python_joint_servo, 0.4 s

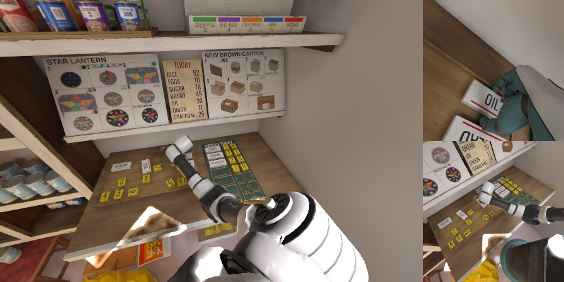R joints 32 10 67 -10 -65 30, 604 -371 24, 2 -1 -100, 85 -52 2, 31, tips 15 15 124, 15 78 125, 7 44 74, -10 40 66, -22 39 60. Torso joints 448. Base. Head -45 40. Camera 53 -64 660, 54 -54 -65, -71 -71 0
arm.servo_j([0.553, 0.180, 1.176, -0.166, -1.141, 0.525])
arm.gripper.move(0.031)
arm.move_thumb(0.015, 0.015, 0.124)
arm.move_index(0.015, 0.078, 0.125)
arm.move_middle(0.007, 0.044, 0.074)
arm.move_ring(-0.010, 0.040, 0.066)
arm.move_little(-0.022, 0.039, 0.060)
torso.move(0.448)
base.move(0.000, 0.000, 0.000)
head.move(-0.785, 0.699)

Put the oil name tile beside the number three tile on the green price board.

arm.gripper.move(0.011)
arm.move_thumb(0.015, 0.023, 0.124)
arm.move_index(0.016, 0.070, 0.125)
arm.move_little(-0.021, 0.039, 0.059)
